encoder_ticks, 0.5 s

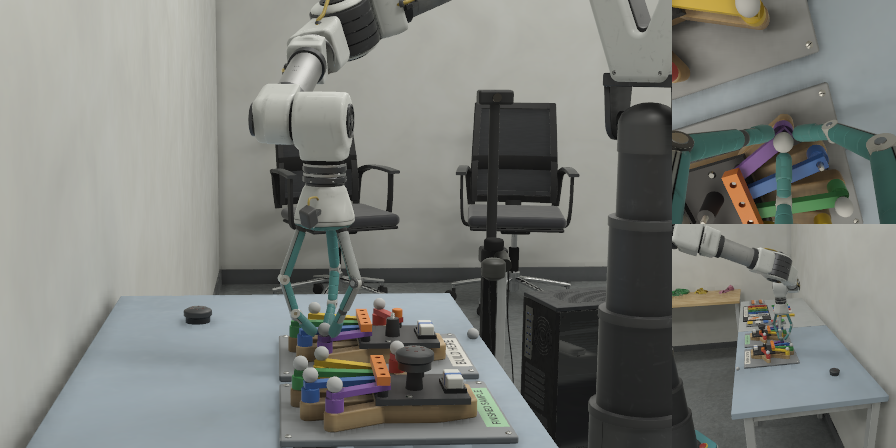R joints 65 33 -88 61 -104 70 -57, 598 -193 70, 0 0 -100, -5 -100 0, 21, tips 0 -17 199, 14 8 199, -14 8 199. Torso joints 530. Base. Camera 1692 800 458, -74 -66 -16, -66 75 0
2786,2425,1041,2746,869,2840,1405,21,0,-17,199,14,8,199,-14,8,199,530,0,0,2048

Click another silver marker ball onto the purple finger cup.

2794,2431,1042,2761,871,2849,1412,26,0,-19,199,17,10,199,-17,10,199,530,0,0,2048
